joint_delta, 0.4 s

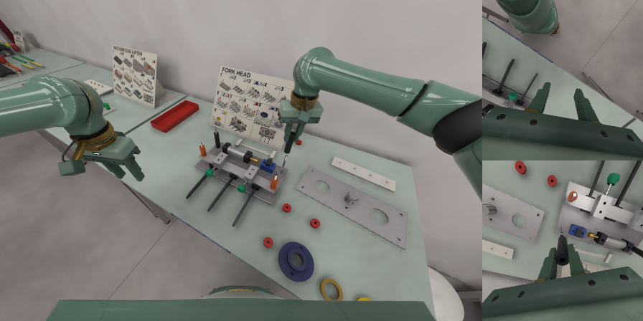R joints 94 30 -86 82 126 -114 89, 541 -164 204, 1 0 -100, -1 100 0, 21. L joints 107 67 -101 123 127 -106 80, 388 301 204, -1 0 -100, 15 99 0, 46. Torso joints 371. Base. Head 0 49. Camera 133 1 555, 66 0 -75, 0 -100 0

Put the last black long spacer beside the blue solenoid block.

R489508498517488512503479 L500500500501500500501500 B500500500
